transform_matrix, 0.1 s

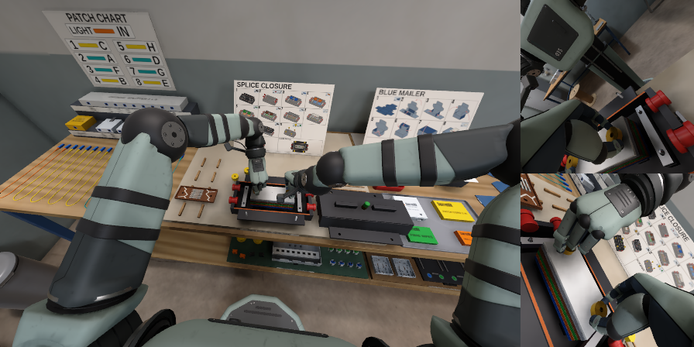R 481 -54 98, -1 0 -100, 95 30 0, 11, tips 13 23 104, 13 55 105, 6 38 53, -9 36 47. L 482 59 98, 1 -1 -100, 95 31 0, 9, tips 13 -26 104, 12 -57 105, 5 -38 53, -8 -36 47. Base. Head 6 49. Camera 133 8 583, 65 7 -75, 10 -99 0
right matrix: -0.304 0.953 -0.006 0.481 0.953 0.304 0.004 -0.054 0.006 -0.005 -1.000 0.098; gripper: 0.011; thumb: 0.013 0.023 0.104; index: 0.013 0.055 0.105; middle: 0.006 0.038 0.053; ring: -0.009 0.036 0.047
left matrix: -0.307 0.952 0.006 0.482 0.952 0.307 -0.007 0.059 -0.009 0.003 -1.000 0.098; gripper: 0.009; thumb: 0.013 -0.026 0.104; index: 0.012 -0.057 0.105; middle: 0.005 -0.038 0.053; ring: -0.008 -0.036 0.047
base: 0.000 0.000 0.000
head: 0.103 0.851

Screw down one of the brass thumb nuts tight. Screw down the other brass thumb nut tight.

right matrix: -0.022 1.000 0.002 0.480 1.000 0.022 -0.004 -0.055 -0.004 0.002 -1.000 0.097; gripper: 0.000; thumb: 0.013 0.034 0.101; index: 0.014 0.042 0.102; ring: -0.009 0.035 0.048
left matrix: -0.021 1.000 0.002 0.480 1.000 0.021 -0.006 0.059 -0.006 0.002 -1.000 0.097; gripper: 0.000; thumb: 0.013 -0.036 0.101; index: 0.014 -0.046 0.102
base: 0.000 0.000 -0.001
